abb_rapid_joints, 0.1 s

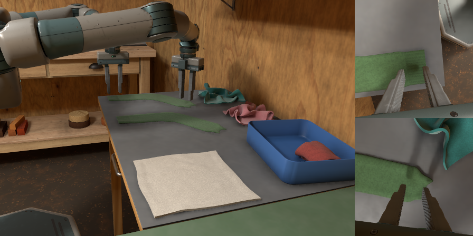R joints 101 16 -110 66 -73 79 21, 739 -104 839, 0 0 -100, 44 -90 0, 34. L joints 99 32 -98 120 95 -83 -15, 501 109 839, 0 0 -100, -98 20 0, 37. Torso joints 567. Base. Camera 76 -1135 1203, 48 80 -35, 86 -51 3
T_ROB_R: MoveAbsJ [101.3,15.9,-109.9,66.5,-73.1,79.2,21.2], vmax, fine, tool0;
T_ROB_R: g_MoveTo 33.9;
T_ROB_L: MoveAbsJ [99.2,32.1,-98.4,119.9,94.8,-83.3,-14.6], vmax, fine, tool0;
T_ROB_L: g_MoveTo 37.3;
Set_torso [566.7];
Set_base [0.0,0.0,0.0];

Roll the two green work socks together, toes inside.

T_ROB_R: MoveAbsJ [100.9,15.8,-110.0,66.4,-73.4,78.8,21.2], vmax, fine, tool0;
T_ROB_L: MoveAbsJ [98.6,32.1,-98.7,119.9,94.1,-83.0,-14.5], vmax, fine, tool0;
Set_base [0.1,0.1,0.0];
